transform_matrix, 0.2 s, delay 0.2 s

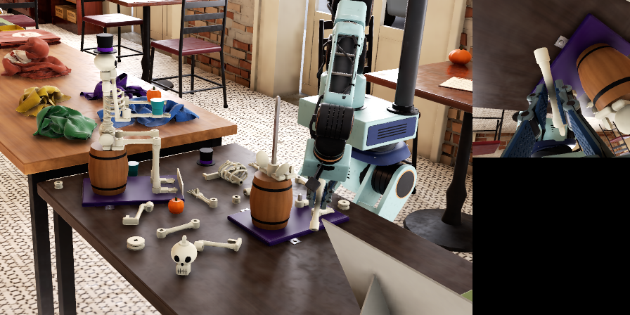R 382 301 116, -33 -42 -84, 71 -70 7, 15. Base. Camera 1371 1295 741, -56 -75 -36, -81 59 4
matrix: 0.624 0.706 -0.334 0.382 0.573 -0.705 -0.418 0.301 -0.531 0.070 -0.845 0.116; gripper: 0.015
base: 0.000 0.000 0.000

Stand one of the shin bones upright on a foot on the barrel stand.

matrix: 0.246 0.921 -0.302 0.336 0.494 -0.388 -0.778 0.257 -0.834 0.042 -0.550 0.132; gripper: 0.014
